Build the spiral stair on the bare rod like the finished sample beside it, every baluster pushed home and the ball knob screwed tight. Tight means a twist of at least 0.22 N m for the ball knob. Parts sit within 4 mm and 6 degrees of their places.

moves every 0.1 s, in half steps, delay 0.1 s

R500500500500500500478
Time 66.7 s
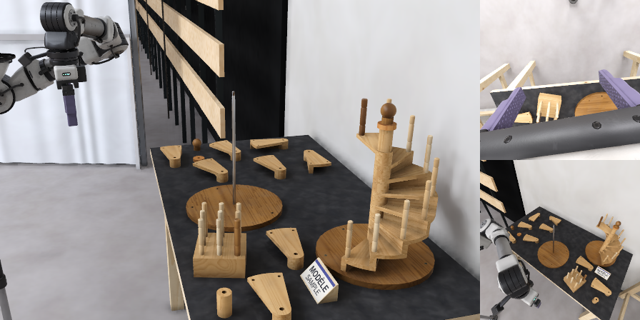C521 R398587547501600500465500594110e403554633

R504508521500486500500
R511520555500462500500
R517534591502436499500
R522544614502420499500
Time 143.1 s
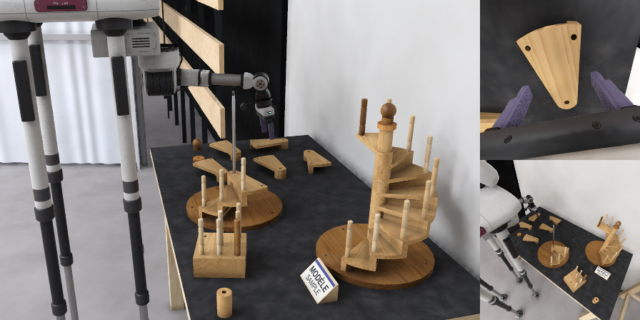C521 R529670762515599505472499596088e430607757

R519520504e519518497
R537540510
R536552508
R520546506
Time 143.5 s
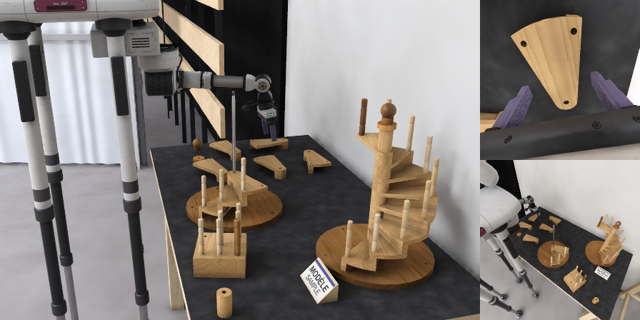C521 R534675763515599505472499596088e436611756

R506528501
hold
R500500500
hold
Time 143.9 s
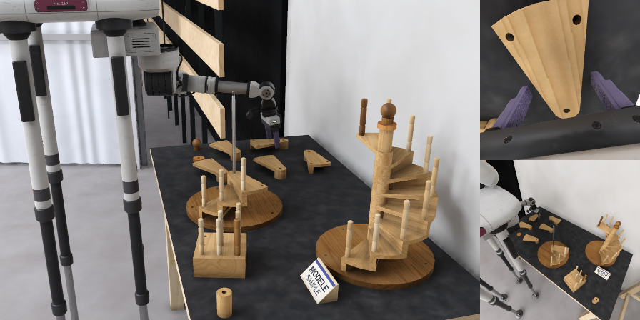C521 R535680763515599505472499596088e437613755

hold
R500500500500500500460
R500500500500500500460
R500500500500500500460
R500500500500500500460
R500500500500500500460
R500500500500500500490
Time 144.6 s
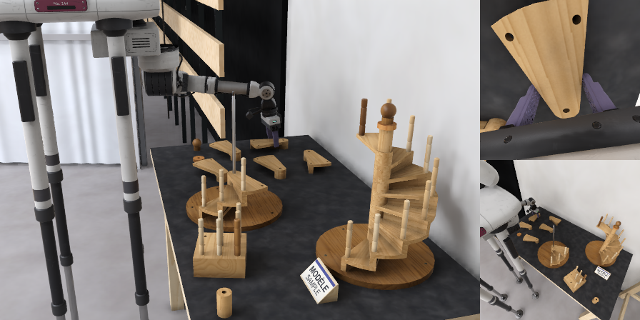C521 R535680763515599505472499596061e437613756

R501480497500500500490
R499444491500498500490
R494414468500486500500
R485406431500468500500
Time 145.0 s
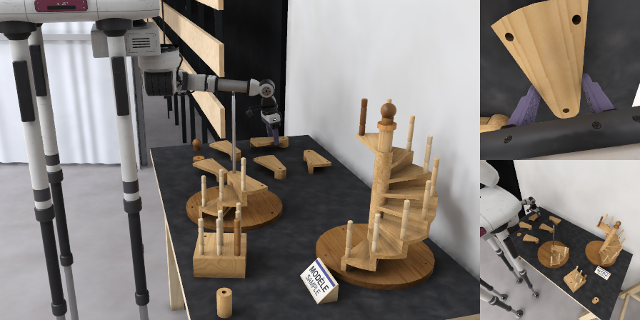C521 R535673762515599506471499596060e436608757

R479414400498454501500e492472505
R476420387498448501500e507478503
R474426384498448501500e514478503
R476424383500448500500e532476501
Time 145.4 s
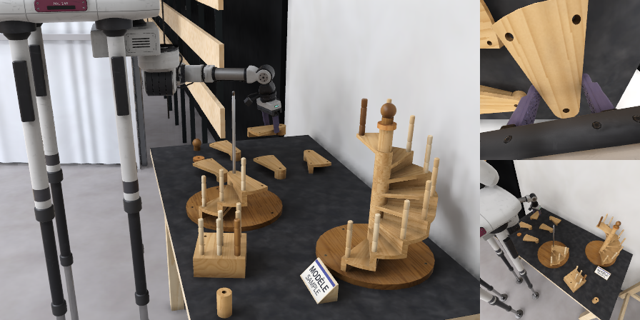C521 R531656743513599510443500582060e436603757

R474424381500446500500e545470500
R474424381498446501500e552450500
R476426383498446501500
R476424383498446501500e566388489
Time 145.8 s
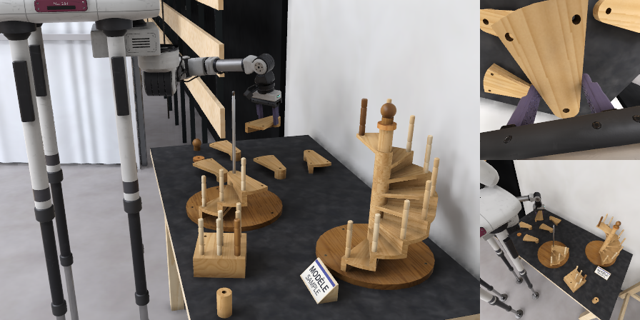C521 R526641719509599514417500556060e445594757

R474426381498446501500e571382481
R473422382500446500500e570368468
R473424380498446501500e573386458
R473424380498446501500e575400450
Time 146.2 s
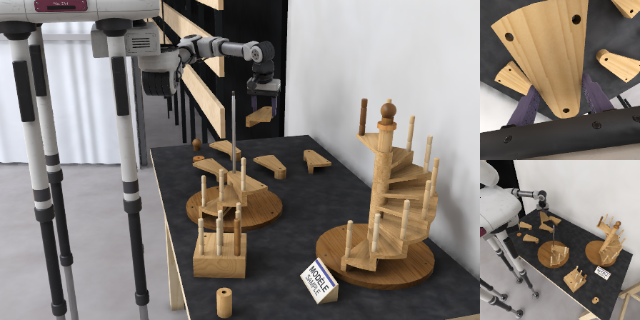C521 R521627696504598517402501522060e459569752

R475424378498446501500e583430445
R475424378498446501500e580438440
R476424380498446501500e573430432
R475424378497446499500e577448427
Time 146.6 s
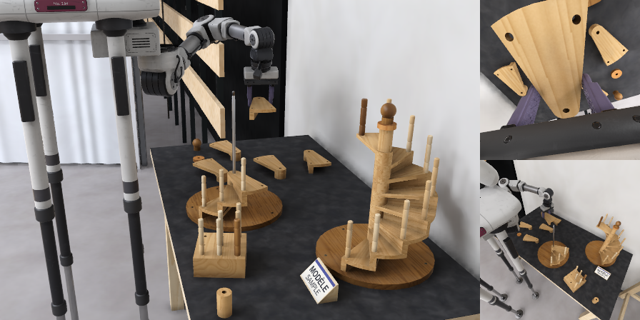C521 R515612672498599517401501485060e475555740

R475422378497446499500e577458423
R475424378498448501500e581474418
R475424378500448500500e576472411
R473424380500446500500e573478406
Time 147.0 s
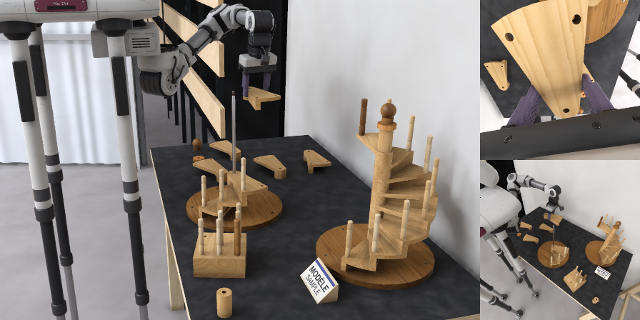C521 R510597648493599514413501451060e490548724

R474424381500446500500e567480403
R476426383498448501500e562488399
R478444398498454501500e549492410
R484476423499466498500e538504433
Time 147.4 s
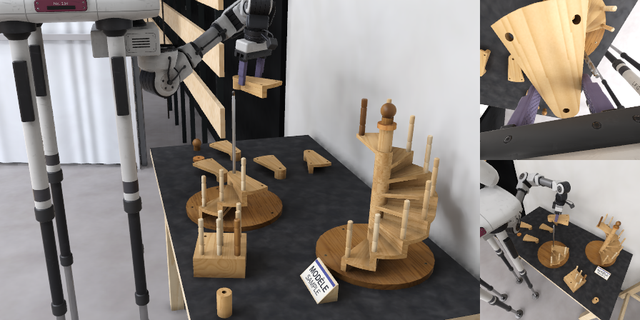C521 R505582625488599510436500423060e502545704

R490500454500478500500e528512461
R497508481
R500506496
hold
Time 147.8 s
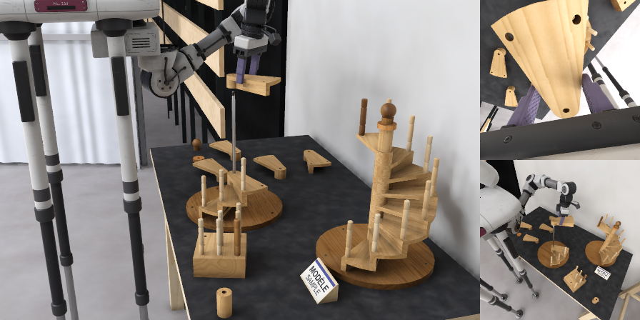C521 R504581617487599509447500415060e506546699

hold
hold
R500506500
R498514501
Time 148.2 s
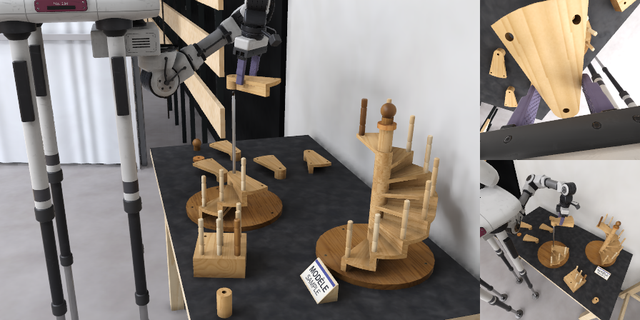C521 R503582617487599508447500415060e506546699

R498522501500498500500
R500524500
R500526500
R500524500
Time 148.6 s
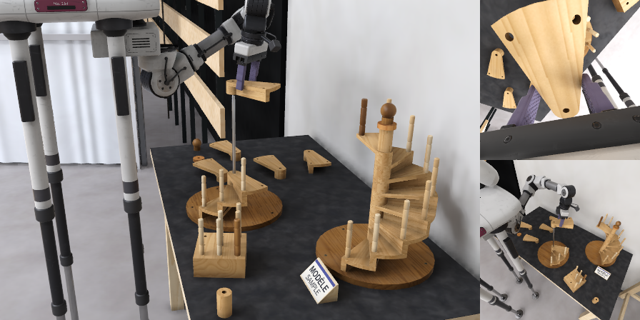C521 R503587617487599509448500415060e506548700

R500516500
hold
hold
hold
R500534500
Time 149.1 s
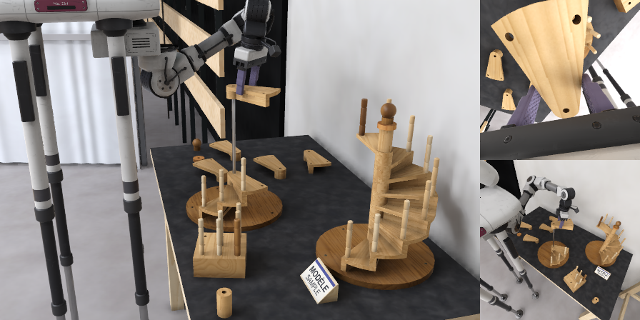C521 R503589617487599508448500415060e507549700

R500570500
R498602501
R500612500
R500620500e521554508
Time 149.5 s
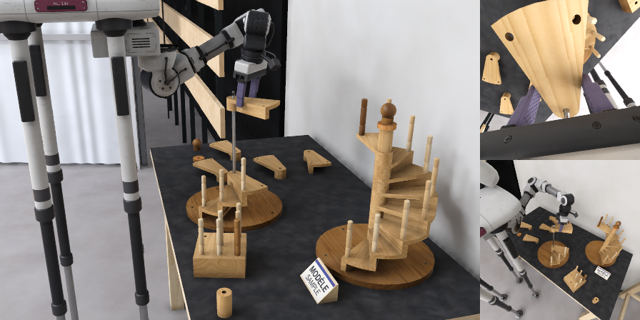C521 R503603617487599509448500415060e510556702

R500622500e522558505
R500622500
R500620500
R500612500
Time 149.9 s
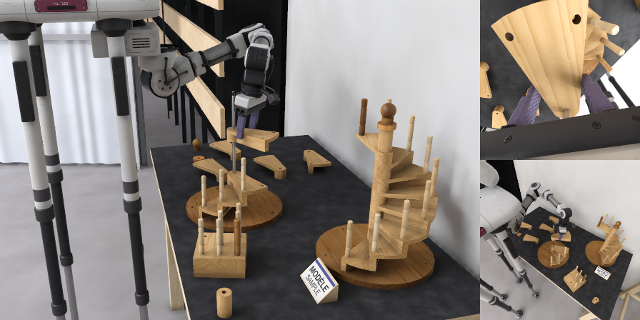C521 R504628617487599509448500415060e514567702

R500602500
R500580500
R500556500
R500528500
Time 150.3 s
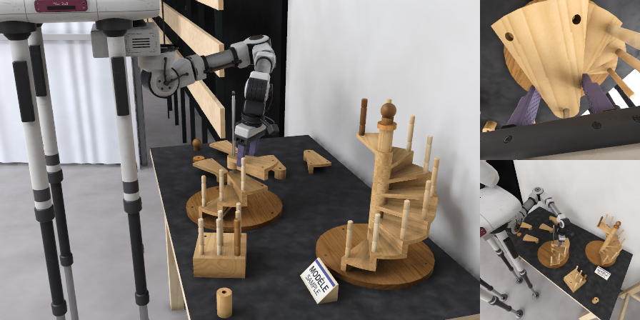C521 R504647617487599508448500415060e516574700

hold
hold
R498500501499500498512
hold
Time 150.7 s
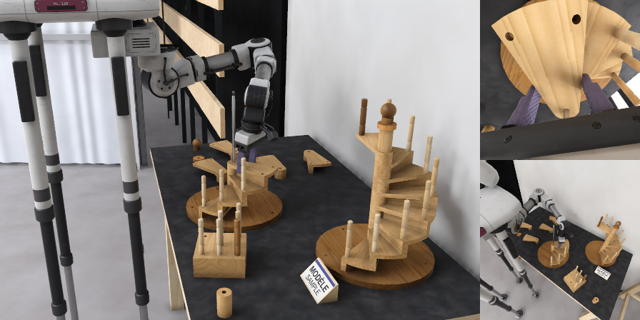C521 R504649617487599508448500415060e516575700

hold
R500502500
R502496499
R502466499
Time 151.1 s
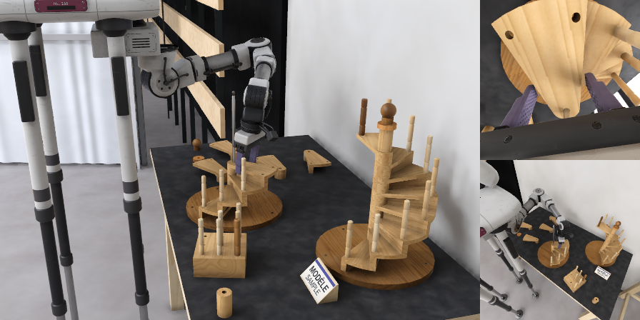C521 R504649617488599508448500415072e516575700

R500430493
R497402473
R495398447499500498500e505458456
R493418414497500495500
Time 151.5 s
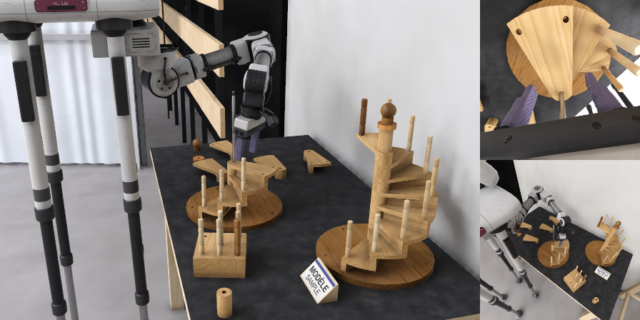C521 R503633612488599508448500415072e516567697

R493448391496500493500
R489472374496500493500
R489486370496500493500
R488492368495500492500
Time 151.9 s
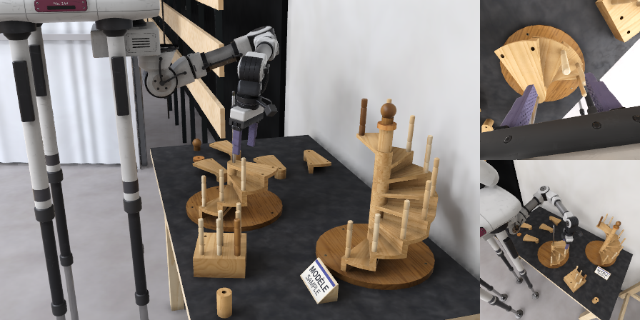C521 R501625588493600505448500415072e519562675

R488496368495500492500
R489504370495500492500
R490520376493500493500
R493552396493500493500
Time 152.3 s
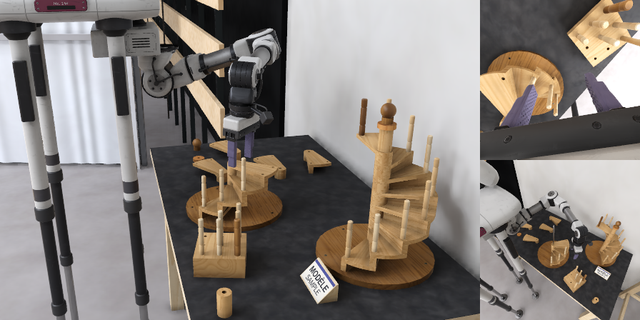C521 R499625563498600502448500415072e518563650

R496580422
R498588456498500497500
R500576481
R501546497
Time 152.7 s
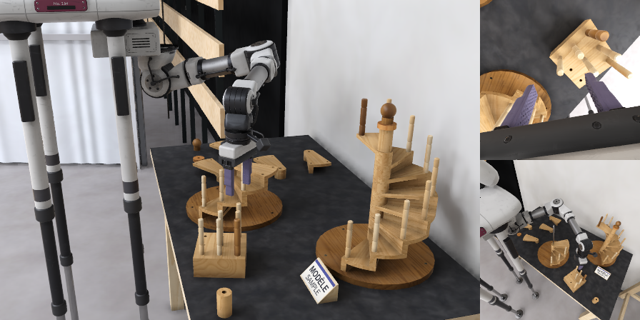C521 R498640552500600500448500415072e517570639

hold
hold
hold
R500528500499500498462
R501556502
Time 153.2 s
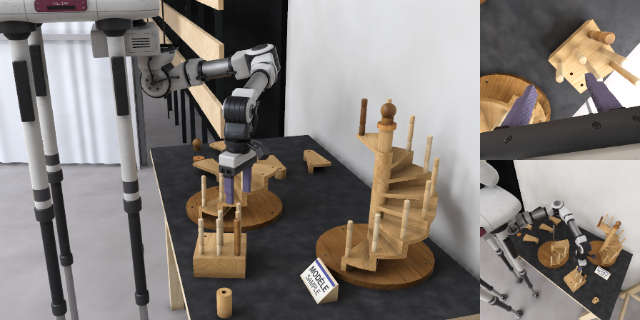C521 R498643552500600500448500415072e517572639

R501570502
R500558500
R500536500
hold
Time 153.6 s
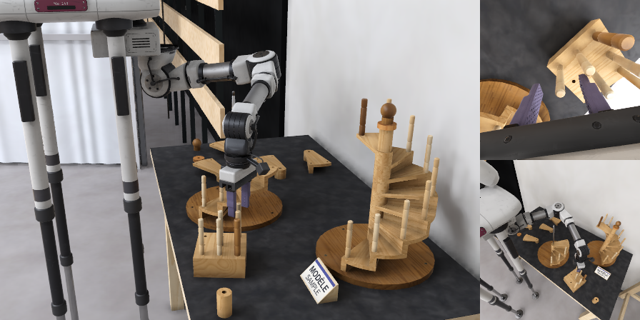C521 R498655552501600500448500415041e518578638

hold
hold
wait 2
R500500500500500500466
hold
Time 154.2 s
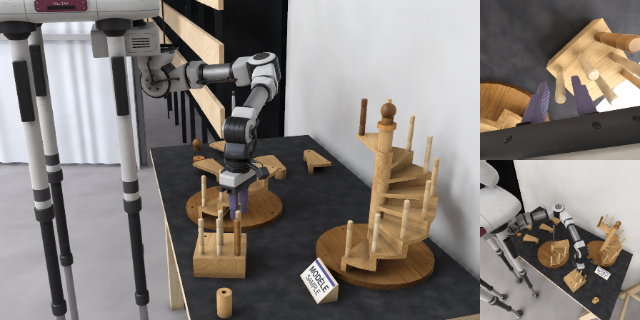C521 R499656552501600499448500415034e518578638

hold
hold
hold
hold
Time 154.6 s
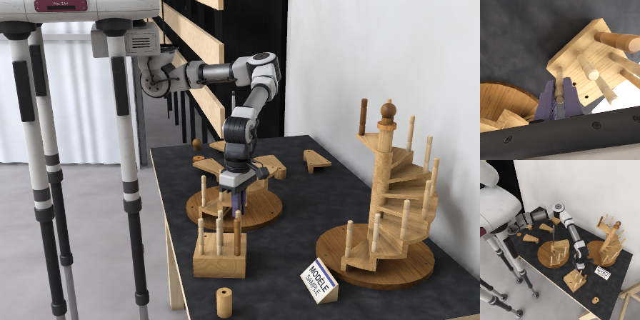C521 R499656552501600499448500415012e518578638

R500480500
R500442500
R507406507
R519388519
R543396542
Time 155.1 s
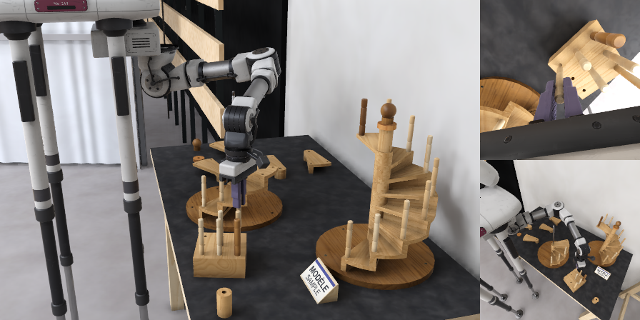C521 R499643553501600499448499415012e517570642

R568416566e510468576
R584436584
R587442592501500502500
R576442598
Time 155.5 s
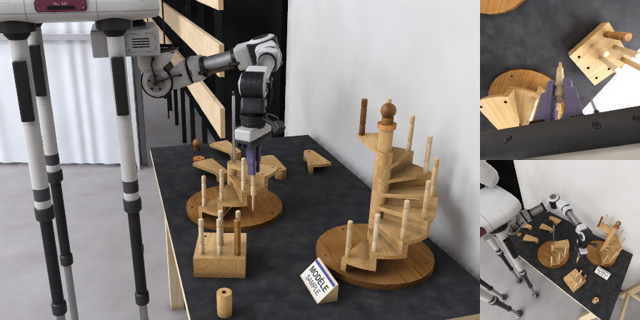C521 R513627566501600499448500415012e519564659

R562440605
R530444611
R486450613e489498609
R461474596e492518592
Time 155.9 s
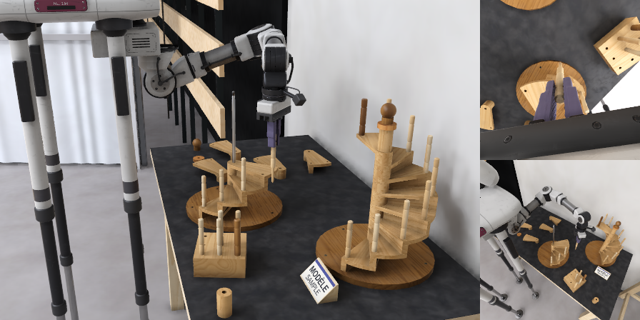C521 R522615588501600499448500415012e517559681

R464508566
R479526534
R490522514
hold
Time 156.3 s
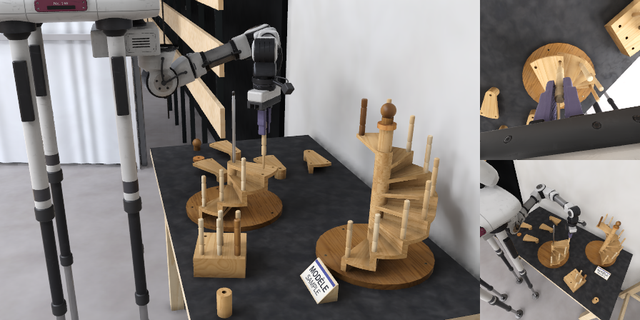C521 R516616600501600500448500415012e517563690

hold
hold
R501508497
R501516497499500498500
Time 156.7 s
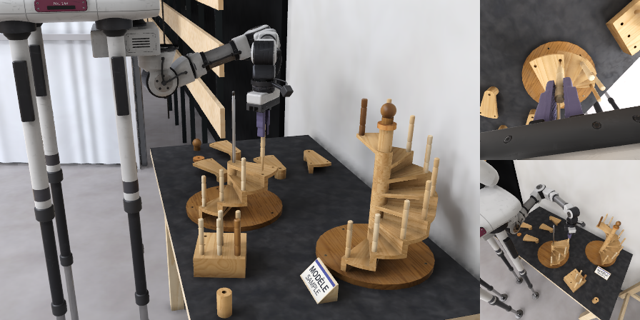C521 R516617600501600500448500415012e517563690

R501524497
R499528498
R500538500
R500544500
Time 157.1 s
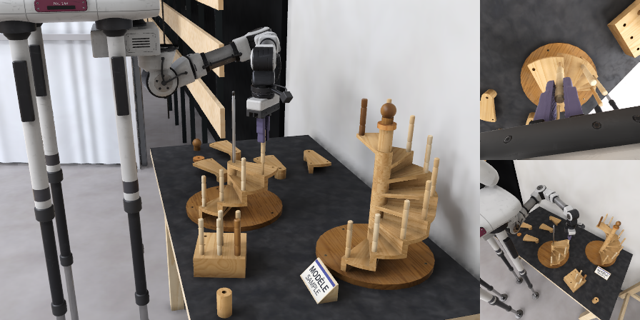C521 R516622599502600500448500415012e517565690

R500542500
R500532500
R500526500
R500520500
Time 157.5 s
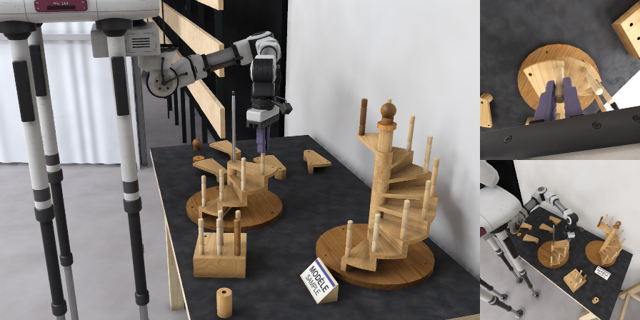C521 R516630599501600500448500415012e518568690

R500512500
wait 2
R500504500500500500540
R500504500500500500540
R500504500500500500540
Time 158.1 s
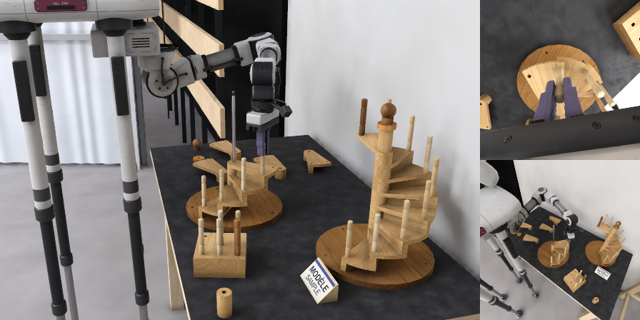C521 R516630599502600500448500415012e519569690

R500504500500500500540
R500502500500500500540
R501500502500500500540
R501498502500500500540
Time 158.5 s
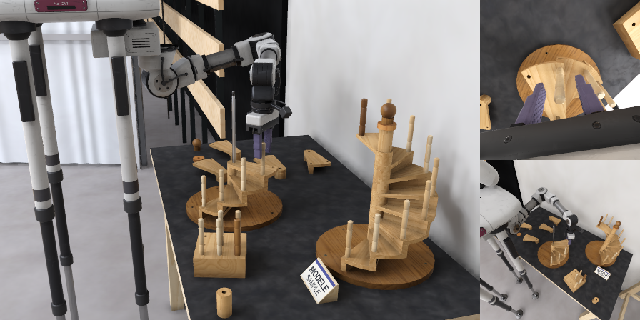C521 R516631599502600500447501415052e519569690

R500500500500500500536
hold
R500500500
hold
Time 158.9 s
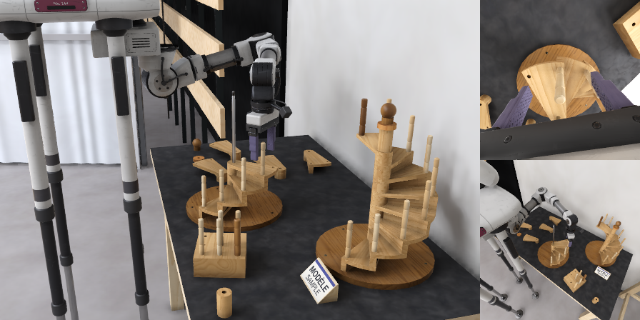C521 R516631599502600500447500415088e519569690

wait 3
R500498500
hold
R500478500
R500446500
R510424520500504500500
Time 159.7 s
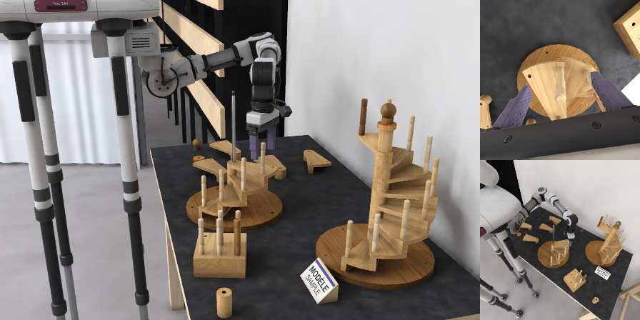C521 R516628599502600500447501415088e518567690

R528430556501510502500e480484551
R546454592502516503500e473504581
R556484614503522505500e468522596
R558510622503524505500
